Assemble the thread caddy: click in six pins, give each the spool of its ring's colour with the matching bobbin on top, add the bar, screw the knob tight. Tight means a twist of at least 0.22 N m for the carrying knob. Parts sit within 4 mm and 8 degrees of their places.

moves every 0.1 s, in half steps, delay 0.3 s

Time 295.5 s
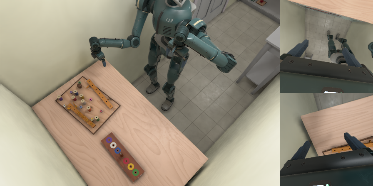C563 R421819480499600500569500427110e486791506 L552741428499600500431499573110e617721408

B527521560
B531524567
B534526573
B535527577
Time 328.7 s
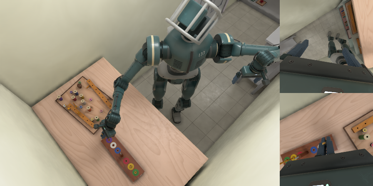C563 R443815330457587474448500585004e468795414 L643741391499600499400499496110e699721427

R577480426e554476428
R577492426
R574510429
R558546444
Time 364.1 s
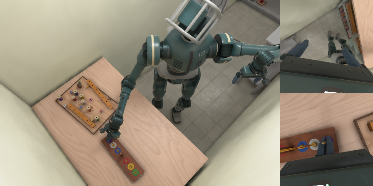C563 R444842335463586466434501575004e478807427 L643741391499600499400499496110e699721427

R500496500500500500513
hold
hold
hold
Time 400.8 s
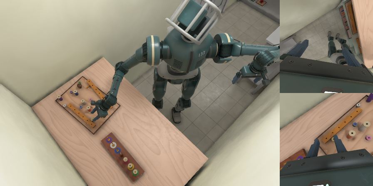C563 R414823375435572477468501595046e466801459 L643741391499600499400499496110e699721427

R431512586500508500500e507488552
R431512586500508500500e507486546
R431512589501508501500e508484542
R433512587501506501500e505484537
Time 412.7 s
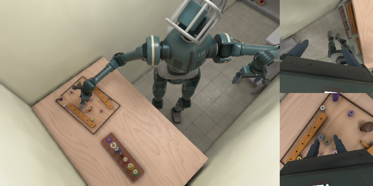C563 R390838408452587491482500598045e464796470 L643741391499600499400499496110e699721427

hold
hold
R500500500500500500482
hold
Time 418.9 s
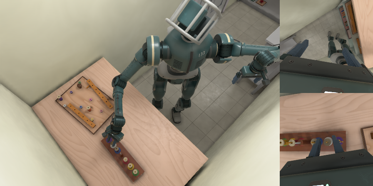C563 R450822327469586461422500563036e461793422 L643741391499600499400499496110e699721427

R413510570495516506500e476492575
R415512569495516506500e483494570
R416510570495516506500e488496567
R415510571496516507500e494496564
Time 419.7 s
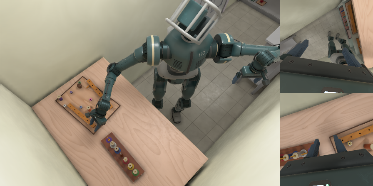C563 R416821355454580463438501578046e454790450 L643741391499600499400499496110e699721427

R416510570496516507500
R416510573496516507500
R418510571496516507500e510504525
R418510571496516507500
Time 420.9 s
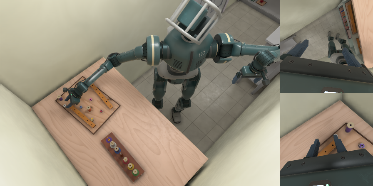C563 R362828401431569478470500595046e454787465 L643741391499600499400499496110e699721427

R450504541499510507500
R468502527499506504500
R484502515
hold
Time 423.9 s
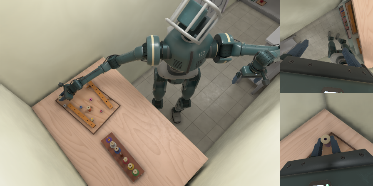C563 R354834409425563482477501597026e455789463 L643741391499600500400499496110e699721427

R585484429501486499500e521520503
R585484429501486499500e518518498
R585482429500486500500e515516495
R587484430500486500500e514516491
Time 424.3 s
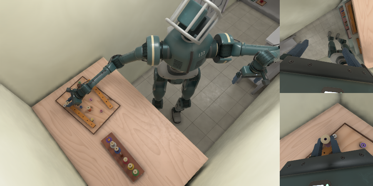C563 R372830394427563475468500595026e461794465 L643741391499600499400499496110e699721427

R584482430500486500500e511514485
R585482429499486499500e509514481
R585484429499486499500e507514477
R584482430500486500500e507512471
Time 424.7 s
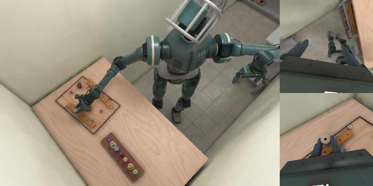C563 R390826379430563468458500591026e464798463 L643741391499600499400499496110e699721427

R585482431500486500500e507510466
R587482430500486500500e505510461
R585484431500486500500e506510457
R584482430500486500500e507510453
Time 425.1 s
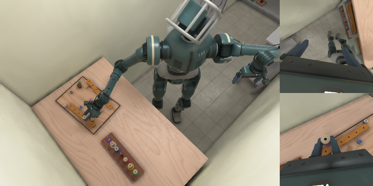C563 R408822364433563460449500586026e465800457 L643741391499600499400499496110e699721427

R585482431500486500500e510510447
R585482431499488499500e512510444
R580482435499488499500e514508445
R570486442500488500500e516506450
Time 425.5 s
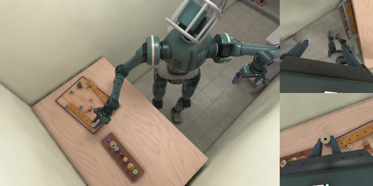C563 R427818349437563454441500581026e467803447 L643741391499600499400499496110e699721427

R554490457500490500500
R535494473501494499500
R518496486
hold
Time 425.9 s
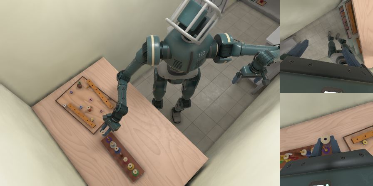C563 R442815337441563449435500576026e470804437 L643741391499600499400499496110e699721427

hold
hold
R500510500
R499520499
R500524500
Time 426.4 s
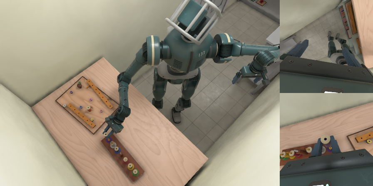C563 R444814335442564449434500575026e470804435 L643741391499600499400499496110e699721427

R499524501
R499532501
R500544500
R500562500e518514513
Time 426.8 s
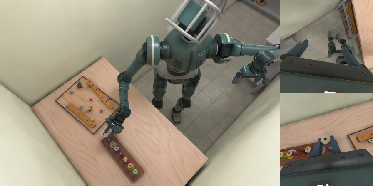C563 R444819336442564449434500575026e471805436 L643741391499600499400499496110e699721427

R500570500e521514513
R501558499e516510509
R500536500
R501518501
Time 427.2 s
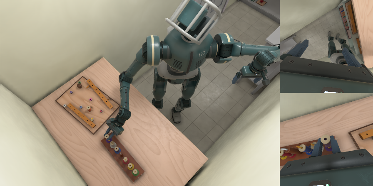C563 R444831335442564449434500575026e474807438 L643741391499600499400499496110e699721427

hold
hold
hold
R499500499499500501510
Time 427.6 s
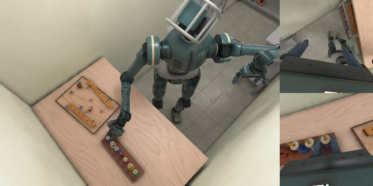C563 R444836336442564449434500575026e475808439 L643741391499600499400499496110e699721427

hold
R500500500
hold
R504492504
R512478511
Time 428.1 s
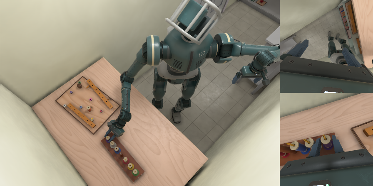C563 R444836335442563448434500575036e475808439 L643741391499600499400499496110e699721427

R521456521
R530434532
R517438550501510499500e500502521
R487462566504524496500e507506522
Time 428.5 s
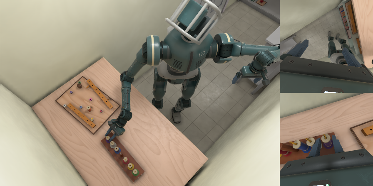C563 R446831338442563448434500575036e475808441 L643741391499600499400499496110e699721427

R462488576504534493503
R449500578504538493500
R446506578504538496500
R445508580504538496500
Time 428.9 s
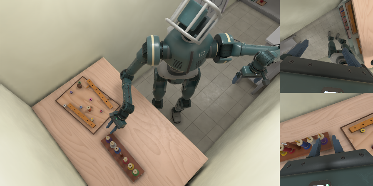C563 R445822350437565458445501584036e475808446 L643741391499600500400499496110e699721427

R446508578503538494500
R446508578502538491500e509504516
R448508577502538491500
R448508577503538494500
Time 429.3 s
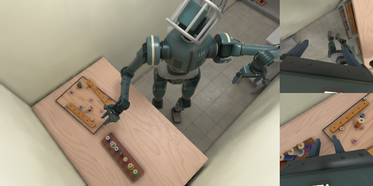C563 R433824367431569478470501595039e476808451 L643741391499600499400499496110e699721427

R450506576503538494500
R450506576501538493500
R450506576500538494500
R450506576500538494500
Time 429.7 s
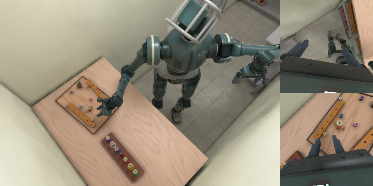C563 R422825384432573498497500600039e477809454 L643741391499600499400499496110e699721427

R450506576498536493500e501500501
R450506576498536493500
R452508575498538493500
R450506574497538495500
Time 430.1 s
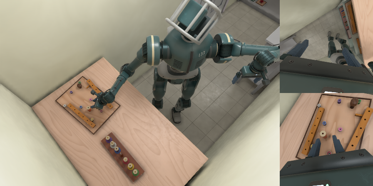C563 R412827400438577516525500597039e477808456 L643741391499600499400499496110e699721427

R452506572497538495500
R453506573497536495500
R453504573497536495500
R453504573497536495500
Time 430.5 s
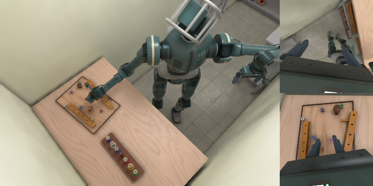C563 R401829416448580530550500586039e474807455 L643741391499600499400499496110e699721427

R454506572497538495500
R454506572496538496500
R453506571496538496500
R453506571494536497500
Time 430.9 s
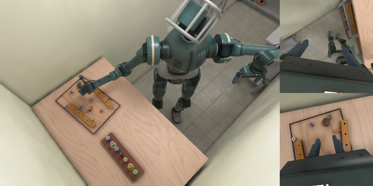C563 R391830432462583540572499570039e469804454 L643741391499600499400499496110e699721427

R455506565494534497500
R462504557496530499500
R470502546499524499500
R479502532499516499500
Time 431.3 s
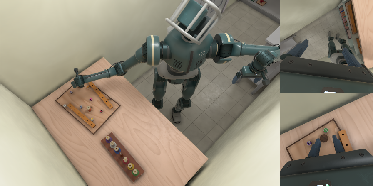C563 R381832447476586545588500548039e462798453 L643741391499600499400499496110e699721427

R487502518
R495500506499502501500
hold
hold
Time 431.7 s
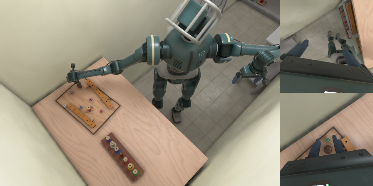C563 R377832454483587547593499536039e457793452 L643741391499600499400499496110e699721427

hold
R500512500499498499491
R499524501494496497500
R499540504488492495500
R499552504487490494500
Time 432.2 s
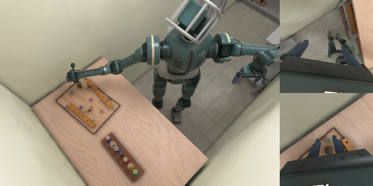C563 R376833454482587546593500536038e457793452 L643741391499600499400499496110e699721427

R500558503488490495500
R499552501491494498500
R499538501496496499500
R500526500499498499500
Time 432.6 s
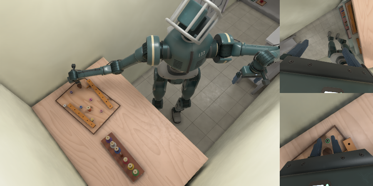C563 R376843455483591538591499542030e458794453 L643741391499600499400499496110e699721427

hold
R500504500
Re501502493
R500500500500500500487
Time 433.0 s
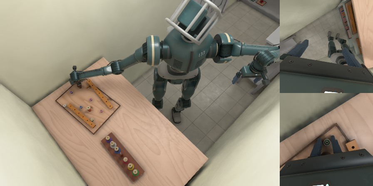C563 R376849455484592535590499543030e458795452 L643741391499600499400499496110e699721427

hold
hold
hold
hold
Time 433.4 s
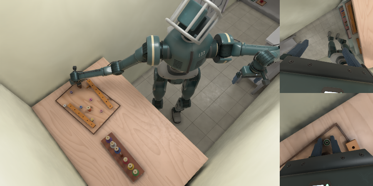C563 R376849455484592535590499543020e458795452 L643741391499600499400499496110e699721427

hold
R500482500
R500462500
R503434494500498500500
R509420484500494500500
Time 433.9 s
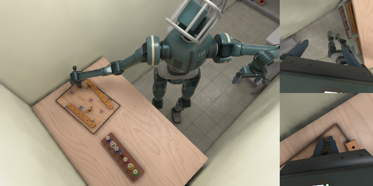C563 R376849455484592535590499543019e458795452 L643741391499600499400499496110e699721427

R527434457500484500500
R547464429500472500500
R557484409500464500500
R561490402500462500500
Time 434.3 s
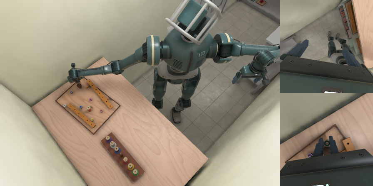C563 R377835452482592535588500547019e459796453 L643741391499600499400499496110e699721427

R563494403500462497500e536530484
R561494404500462497500
R561492402499462499500
R562492400500462500500
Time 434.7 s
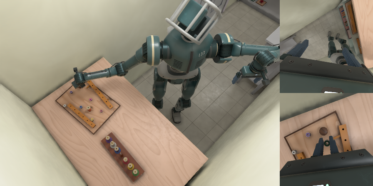C563 R389830434473592529574500567019e467803452 L643741391499600499400499496110e699721427

R563492403500462500500
R563492403499462499500
R561492402499462499500e513508471
R561492402501462499500e512506465
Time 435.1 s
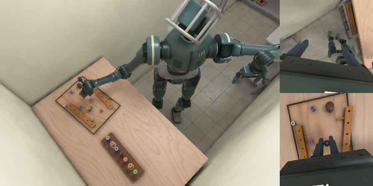C563 R403828413467592521552500585019e472806449 L643741391499600499400499496110e699721427

R563492403500462500500
R563490403499462499500
R563490403499462499500
R561490404500462500500
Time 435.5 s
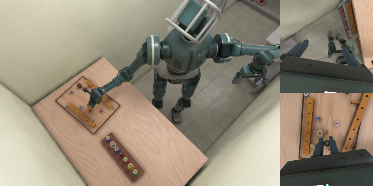C563 R416826392462592511527499596019e474808442 L643741391499600499400499496110e699721427

R563492403499462499500e507496453
R563492403499462499500e510496447
R564490402499462499500e511492446
R564490404500462500500e508488446
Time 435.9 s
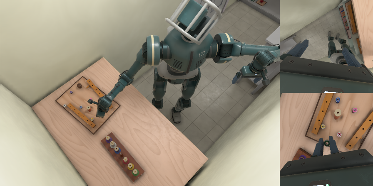C563 R429824372461592500499499600019e475807434 L643741391499600499400499496110e699721427

R564490404500462500500e511486443
R564492404499464499500e514486443
R565490403499462499500e516482440
R564490404500462500500e518478441
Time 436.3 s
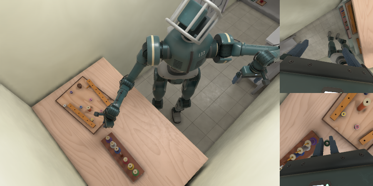C563 R443822351463592489471500596019e477804422 L643741391499600499400499496110e699721427

R564490404499462499500e521476441
R565490403499462499500e525474439
R566492406499462499500
R566494406500462500500
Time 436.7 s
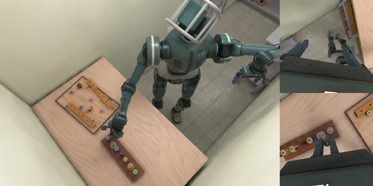C563 R457820331467592480446500584019e481800409 L643741391499600499400499496110e699721427

R567498404500462500500
R568502403499462499500
R566506406499462499500
R564506410499464499500
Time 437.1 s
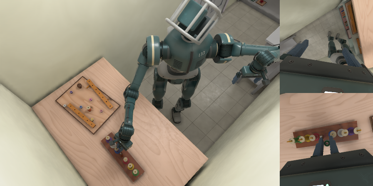C563 R471818310474592471425499566019e487792395 L643741391499600499400499496110e699721427

R558506420499468499500
R547506432497474500500
R534506450497480500500
R522504469499488499500
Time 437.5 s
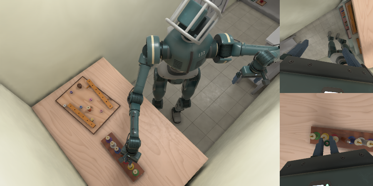C563 R484819291483592465410500544019e495780383 L643741391499600499400499496110e699721427

R511504485500494500500
R504502496500498500500
hold
hold
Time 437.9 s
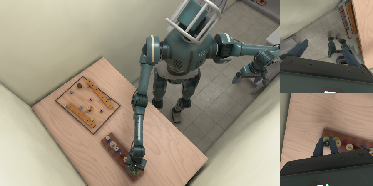C563 R491820282487592463405500532019e500772377 L643741391499600499400499496110e699721427

R499508499
R497516497
R497520497
R500520497
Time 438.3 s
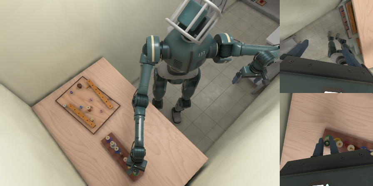C563 R491820281487592463405500532019e500772377 L643741391499600499400499496110e699721427

R500522500
R501522501
R501524501
R500522500
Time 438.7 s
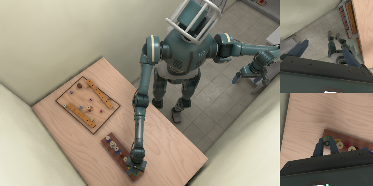C563 R491824281487592463405500532019e501771376 L643741391499600499400499496110e699721427

hold
hold
R500500500
hold
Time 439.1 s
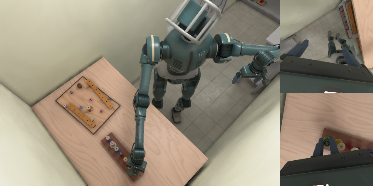C563 R491829281487592463405500532019e502771376 L643741391499600499400499496110e699721427

R500500500500500500511
hold
hold
hold
R500498503
